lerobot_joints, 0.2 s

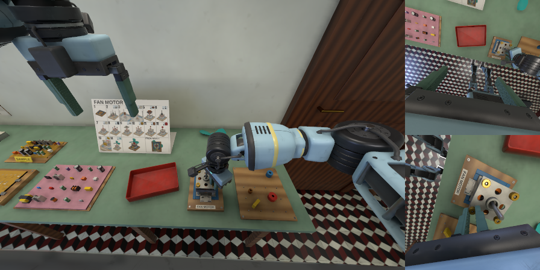R joints 102 19 -103 103 -97 77 138, 410 -35 110, 0 0 -100, 80 60 0, 14. L joints 130 44 -74 108 118 -114 72, 377 212 463, 0 0 -100, 0 -100 0, 110. Torso joints 480. Base. Head 2 42. Camera 144 3 608, 74 3 -67, 3 -100 0
{"right_j1.pos": 101.8, "right_j2.pos": 18.5, "right_j3.pos": -102.6, "right_j4.pos": 102.6, "right_j5.pos": -97.2, "right_j6.pos": 77.4, "right_j7.pos": 138.4, "right_grip.pos": 13, "left_j1.pos": 129.6, "left_j2.pos": 44.4, "left_j3.pos": -73.6, "left_j4.pos": 107.6, "left_j5.pos": 118.2, "left_j6.pos": -114.4, "left_j7.pos": 72.1, "left_grip.pos": 100, "t1.pos": 480.0, "forward.pos": 0.0, "left.pos": 0.0, "turn_left.pos": 0.0, "pan.pos": 1.9, "tilt.pos": 42.1}

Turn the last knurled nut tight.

{"right_j1.pos": 101.8, "right_j2.pos": 18.5, "right_j3.pos": -102.6, "right_j4.pos": 102.6, "right_j5.pos": -97.2, "right_j6.pos": 77.4, "right_j7.pos": 138.9, "right_grip.pos": 22, "left_j1.pos": 129.6, "left_j2.pos": 44.4, "left_j3.pos": -73.6, "left_j4.pos": 107.6, "left_j5.pos": 118.2, "left_j6.pos": -114.4, "left_j7.pos": 72.1, "left_grip.pos": 100, "t1.pos": 480.0, "forward.pos": 0.0, "left.pos": 0.1, "turn_left.pos": 0.0, "pan.pos": 1.9, "tilt.pos": 42.1}
